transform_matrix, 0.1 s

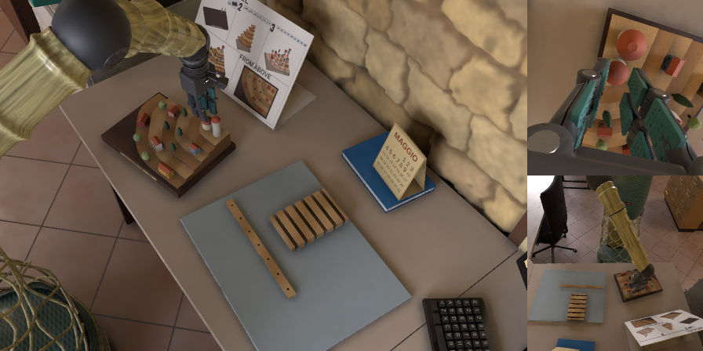R 804 61 140, 2 -3 -100, -95 -30 -1, 24. Base. Camera 427 -887 1217, 30 51 -81, 86 -52 0
matrix: 0.299 -0.954 0.023 0.804 -0.954 -0.299 -0.032 0.061 0.038 -0.012 -0.999 0.140; gripper: 0.024
base: 0.000 0.000 0.000

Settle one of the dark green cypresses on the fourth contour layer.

matrix: 0.404 -0.912 0.065 0.801 -0.909 -0.408 -0.080 0.073 0.100 -0.027 -0.995 0.153
